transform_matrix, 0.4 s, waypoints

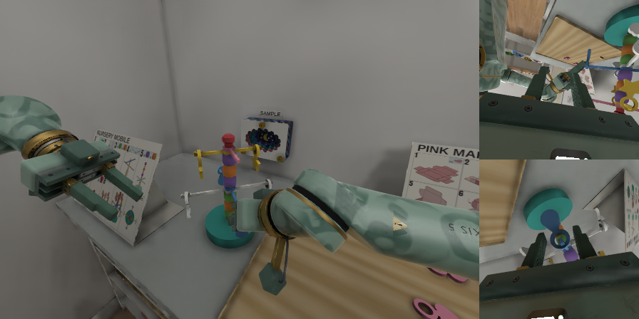R 488 188 149, 34 65 -68, -70 66 29, 46. L 337 340 239, 22 -77 -59, 96 28 -1, 40. Base. Head 31 23. Camera 237 48 417, 79 47 -39, 51 -86 0
right matrix: -0.634 -0.695 0.339 0.488 -0.375 0.660 0.651 0.188 -0.677 0.286 -0.679 0.149; gripper: 0.046
left matrix: -0.177 0.960 0.219 0.337 0.567 0.281 -0.774 0.340 -0.805 -0.013 -0.594 0.239; gripper: 0.040
base: 0.000 0.000 0.000
head: 0.540 0.401

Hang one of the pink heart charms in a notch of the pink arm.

right matrix: -0.690 -0.629 0.357 0.488 -0.362 0.728 0.583 0.120 -0.627 0.273 -0.730 0.152
left matrix: -0.177 0.960 0.219 0.337 0.567 0.281 -0.774 0.340 -0.805 -0.012 -0.594 0.239
